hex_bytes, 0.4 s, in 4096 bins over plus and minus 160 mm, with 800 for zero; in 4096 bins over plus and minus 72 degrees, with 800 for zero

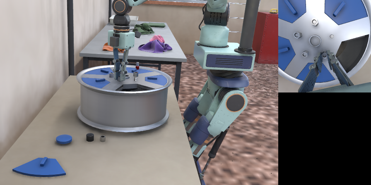R -62 361 1248, 0 100 0, 79 0 -61, 18. Base. Camera 567, 2 33 94, 100 -5 0

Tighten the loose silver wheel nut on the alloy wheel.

8028008078068093F3C82800800800
